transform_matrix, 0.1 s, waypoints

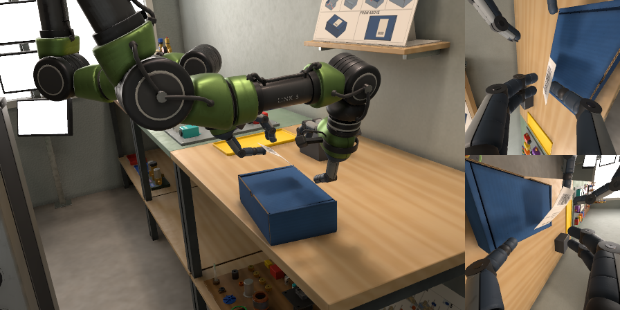R 535 -49 974, -4 82 -57, -2 57 82, 80, tips 0 -50 146, 12 48 146, -12 48 147. L 465 49 990, 78 2 -62, -62 -4 -78, 18, tips 0 19 145, 12 -16 146, -12 -16 146. Base. Camera 130 -853 1301, 26 91 -33, 95 -30 -9
right matrix: -0.999 -0.020 -0.040 0.535 -0.044 0.572 0.819 -0.049 0.007 0.820 -0.573 0.974; gripper: 0.080; thumb: 0.000 -0.050 0.146; index: 0.012 0.048 0.146; middle: -0.012 0.048 0.147
left matrix: 0.040 -0.622 0.782 0.465 -0.999 -0.036 0.023 0.049 0.014 -0.782 -0.623 0.990; gripper: 0.018; thumb: 0.000 0.019 0.145; index: 0.012 -0.016 0.146; middle: -0.012 -0.016 0.146
base: 0.000 0.000 0.000

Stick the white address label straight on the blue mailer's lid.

right matrix: -0.998 -0.027 -0.048 0.535 -0.055 0.572 0.818 -0.049 0.005 0.820 -0.573 0.973; thumb: 0.000 -0.049 0.146; middle: -0.012 0.048 0.146
left matrix: 0.038 -0.627 0.778 0.476 -0.999 -0.046 0.011 0.022 0.029 -0.778 -0.628 0.990
